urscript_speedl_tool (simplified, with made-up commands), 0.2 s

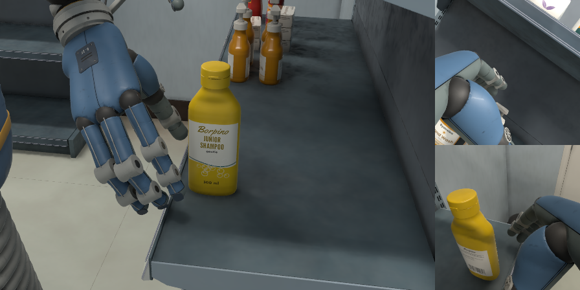R -58 399 651, 54 84 0, -1 0 -100, 145, tips 26 -10 198, 37 162 199, 7 161 200, -22 160 194. L -6 254 1117, 59 25 -77, -81 25 -54, 154, tips 26 17 196, 37 -167 199, 7 -168 200, -22 -169 194. Camera 1409, 1 50 86, 100 -3 0

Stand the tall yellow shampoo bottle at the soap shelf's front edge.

right: speedl(in_tool([-0.143, -0.004, -0.163, 0.00, 0.00, 0.00]), a=5)
right: rq_move(0)
right: set_thumb([0.000, -0.007, -0.003])
right: set_index([0.000, 0.000, 0.000])
right: set_middle([-0.001, 0.006, 0.001])
right: set_ring([0.000, 0.018, 0.000])
left: speedl(in_tool([0.001, 0.001, -0.002, 0.00, 0.00, 0.00]), a=5)
left: rq_move(0)
left: set_thumb([0.000, 0.000, 0.000])
left: set_index([0.000, 0.000, 0.000])
left: set_middle([0.000, 0.000, 0.000])
left: set_ring([0.000, 0.000, 0.000])
